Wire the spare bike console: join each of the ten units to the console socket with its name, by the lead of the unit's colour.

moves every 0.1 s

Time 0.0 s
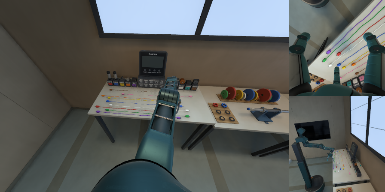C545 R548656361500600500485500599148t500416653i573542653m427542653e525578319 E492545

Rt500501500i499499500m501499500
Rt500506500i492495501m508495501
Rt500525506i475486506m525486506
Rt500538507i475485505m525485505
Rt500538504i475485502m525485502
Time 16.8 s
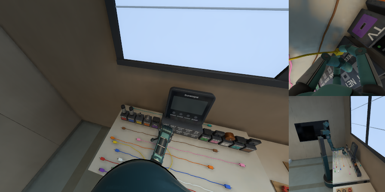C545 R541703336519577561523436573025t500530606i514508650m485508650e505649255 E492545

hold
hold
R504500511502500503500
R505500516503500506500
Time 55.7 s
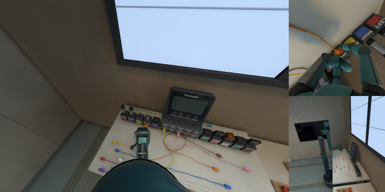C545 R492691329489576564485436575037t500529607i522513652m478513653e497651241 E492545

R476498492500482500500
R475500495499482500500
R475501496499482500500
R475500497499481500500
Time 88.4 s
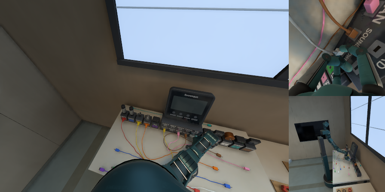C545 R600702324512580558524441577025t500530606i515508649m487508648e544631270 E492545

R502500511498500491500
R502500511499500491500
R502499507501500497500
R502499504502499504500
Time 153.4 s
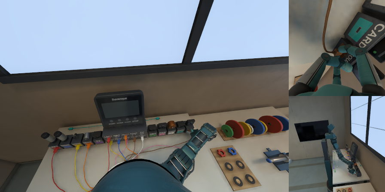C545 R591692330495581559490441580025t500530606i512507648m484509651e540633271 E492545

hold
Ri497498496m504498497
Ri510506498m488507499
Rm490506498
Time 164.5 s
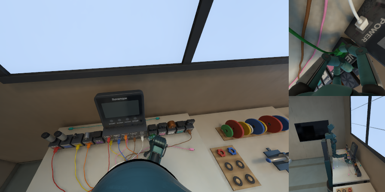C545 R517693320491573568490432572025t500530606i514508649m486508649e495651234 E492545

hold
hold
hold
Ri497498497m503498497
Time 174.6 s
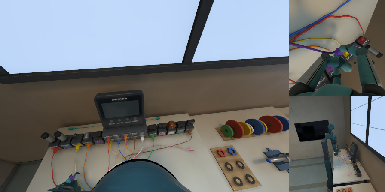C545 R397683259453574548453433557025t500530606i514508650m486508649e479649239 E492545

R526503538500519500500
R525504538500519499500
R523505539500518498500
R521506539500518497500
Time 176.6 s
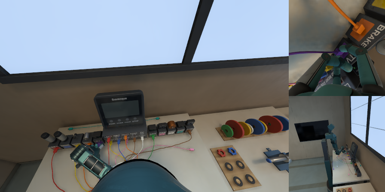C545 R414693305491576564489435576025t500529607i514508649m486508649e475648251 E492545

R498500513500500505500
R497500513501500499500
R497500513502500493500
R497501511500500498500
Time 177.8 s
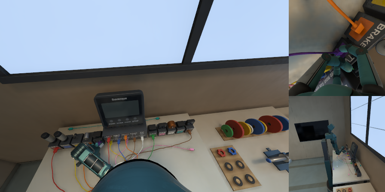C545 R414693307491576564489435575025t500530606i514508649m486508648e474647252 E492545

hold
Ri511506498m489506498
Ri510506498m490506498
Ri510506497m490506497
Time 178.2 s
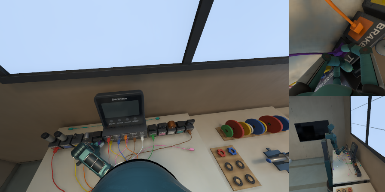C545 R414693307491576565490435575035t500529607i521512646m479512646e474647251 E492545

Ri509505501m490506501
Ri503502504m497502504
Ri495497504m505497504
Ri490494503m510494503
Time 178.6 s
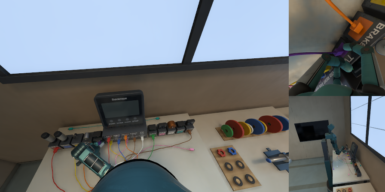C545 R414692307491576565490435575038t500530606i523513650m477513649e474647252 E492545

Ri490494502m510494502
Ri499499502m501499502
Ri504502502m496502502
Ri508505501m490506502
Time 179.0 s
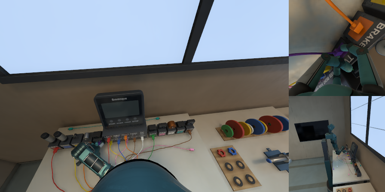C545 R414693307491576564490435575031t500530606i518511651m482511651e474647251 E492545

Ri512507501m486508502
R500498498i513508501m485509502
R502492486500501500500i512507501m486508502
R504484472500503501500i506503501m492505502
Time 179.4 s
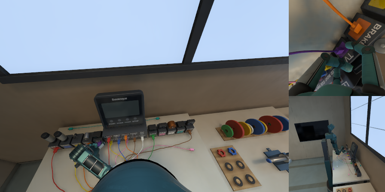C545 R414690303492576564491435575053t500530607i532518653m467519653e475647250 E492545

R505480462500508504500i495497500m504498500
R506478459501513506500i491495500m510494499
R511477463501514509500i491495500m511494499
R516478470501514511500
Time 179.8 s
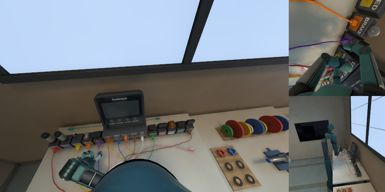C545 R418680287495574567511434574041t500530606i524514653m475514653e481650244 E492545

R524479480500513512500
R531480488500513512500
R539483492500514510500
R543487492499515508500
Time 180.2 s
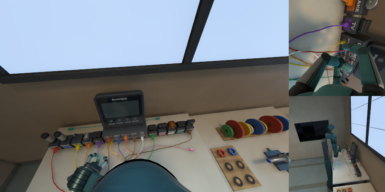C545 R433672281496574567537438570038t500529607i523513653m478513653e494651239 E492545

R546493493498516506500
R547499493497516502500
R546506493496516497500
R543511494496516494500
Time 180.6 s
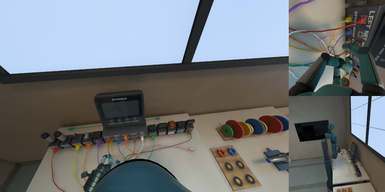C545 R453673278511577562553442562038t500530606i523513653m478513653e509650234 E492545

R539513495497514495500
R532512495498511497500
R519507497
R507502499500502499500
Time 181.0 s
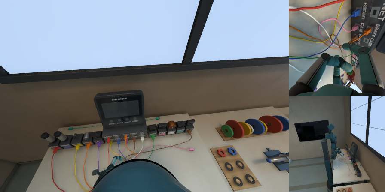C545 R465677276522578558559442556038t500530607i523513653m478513653e518648230 E492545

hold
hold
hold
hold
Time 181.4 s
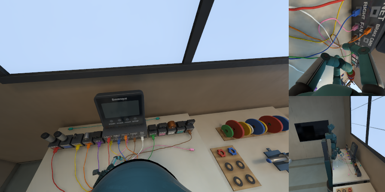C545 R465677276523578558559441556038t500530606i523513653m478513653e519648230 E492545

R500501500
Re502495499
R500501500e505489498
Re506484497
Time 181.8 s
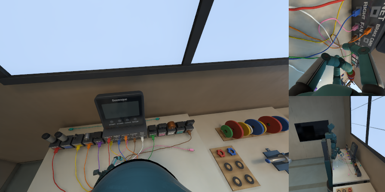C545 R465680276523578558559441556038t500530606i523513653m478513653e519649230 E492545

Re507482497
R500500500e506481497
Re505482497
R500500500e504485498
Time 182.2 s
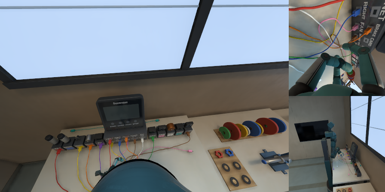C545 R465687276523578558559441556038t500530607i523513653m478513653e521648229 E492545

R500499500e503491498
R500499500
hold
hold
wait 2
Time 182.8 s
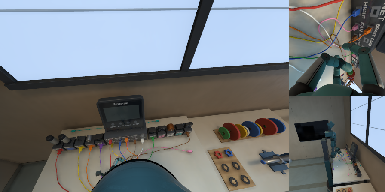C545 R465688276522578558559441556038t500530606i523513653m478513653e522647229 E492545

R500500500 B500500499
B498500493
B494500482
B490500468
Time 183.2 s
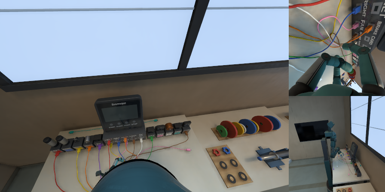C545 R465688276523578558559441556038t500530606i523513653m478513653e522647229 E492545

B486501456
B483501445
B481501438
B479501432
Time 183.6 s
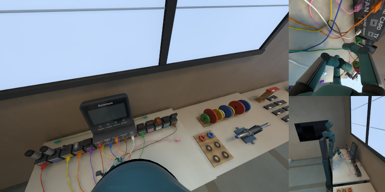C545 R464688276522578558559441556038t500530607i523513653m478513653e521647231 E492545

R500500500 B477502426
B476502423
B476502423
B476502425
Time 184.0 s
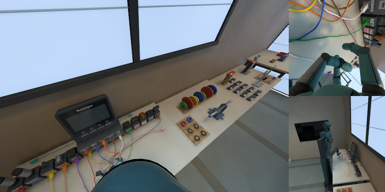C545 R465688276522578558559441556038t500530606i523513653m478513653e521647231 E492545

B477502429
B479501435
B482501442
B485501450
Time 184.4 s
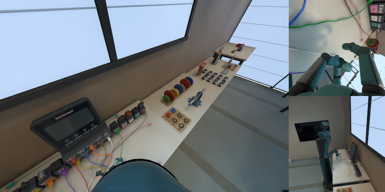C545 R465688276522578558559441556038t500529607i523513653m478513653e522647230 E492545

B488501461
B492501474
B496500486
R499500501 B496500499
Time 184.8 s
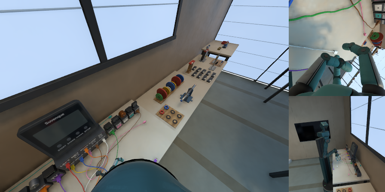C545 R465688276522578558559441556038t500530606i523513653m478513653e522647229 E492545

B490500513
B479500528
B468499542
R500499494 B459498555
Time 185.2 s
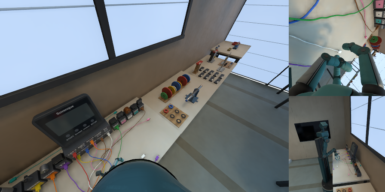C546 R465688275523578558559442556038t500530607i523513653m478513653e522647229 E492545

B452497564
B446497570
B443496574
B443496576
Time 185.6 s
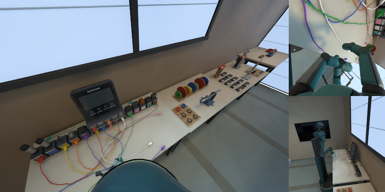C545 R465688276523578558559441556038t500530606i523513653m478513653e522647231 E492545

B444496573
B448497566
B454497559
B463498549
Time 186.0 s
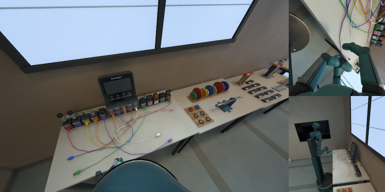C545 R465688276523578559559441556038t500530606i523513653m478513653e522647232 E492545

B472498536
B483499521
B494499508
R500500504 B506499501
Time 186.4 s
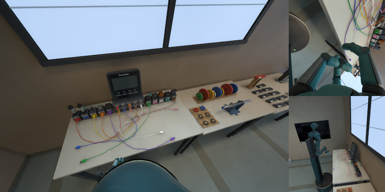C545 R464688276522578559559441556038t500530607i523513653m478513653e522647230 E492545

B518499503
R500501503 B530500508
B541500514
R499501503499500500500 B549500516
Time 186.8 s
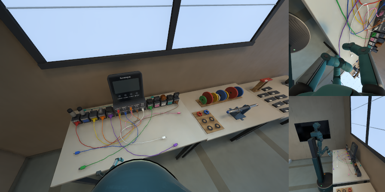C545 R465688276522578559559441556038t500530606i523513653m478513653e522647227 E492545

B556500517
B562501519
B565501519
B566501518
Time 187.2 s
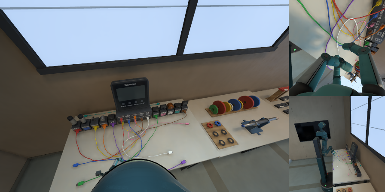C545 R464688276522578558559442556038t500529607i523513653m478513653e522647225 E492545

B564501518
B561501518
B555501515
B548501513
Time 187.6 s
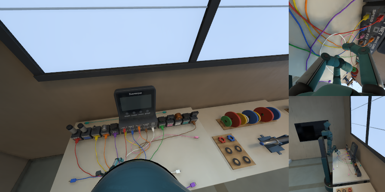C546 R464688275522578558559442556038t500530606i523513653m478513653e522647225 E492545

B538501510
B527500507
B516500503
hold
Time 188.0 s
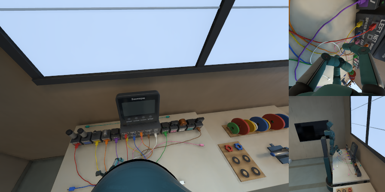C546 R465688275522579558559442556038t500530607i523513653m478513653e522647227 E492545

R501499497
hold
hold
hold
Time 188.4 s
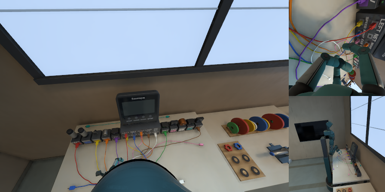C545 R465688276522578558559442556038t500530606i523513653m478513653e522647229 E492545

hold
hold
hold
hold
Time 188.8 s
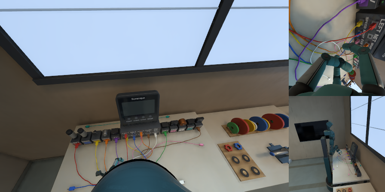C545 R465688276522578558559442556038t500530606i523513653m478513653e522647229 E492545

R513495512499506498500
R527490526498512497500
R535488533498515496500
R539489534498517495500
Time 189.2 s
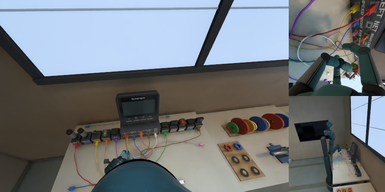C545 R477684286535579551565440547038t500530607i522513653m478513653e516648223 E492545

R542491532498518494500
R545494529498518494500
R547497525500519495500
R549500521501519496500
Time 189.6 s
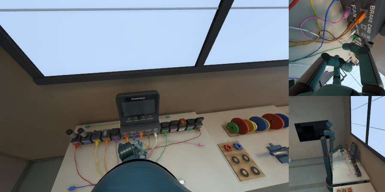C545 R497682298553577537572437529038t500530606i523513653m478513653e504650224 E492545

R551502513501518495500
R553503503500518494500
R552505494498518495500
R550507487496516495500
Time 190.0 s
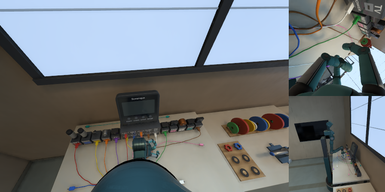C545 R519684298565573520573432512038t500529607i523513653m478513653e498650226 E492545

R548508480495511496500
R547508475495506498500
R546508470
R544508467
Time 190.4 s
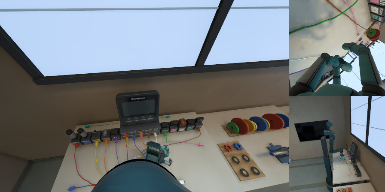C545 R539687286567573511572432510038t500530606i523513653m478513653e492650223 E492545

R541508465499500499500
R538508463
R536509461
R533509458
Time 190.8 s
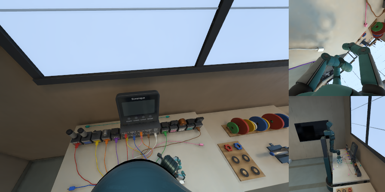C545 R556691270568573510572431510038t500530607i523513653m478513653e481648223 E492545

R529509455
R525509452
R522509451
R520509453
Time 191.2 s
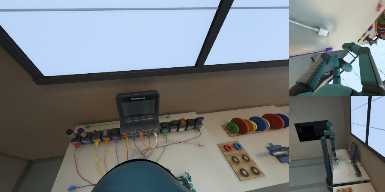C545 R567695250568573511572431510038t500530606i523513653m478513653e475648234 E492545

R518507460
R514506468
R508504481
hold
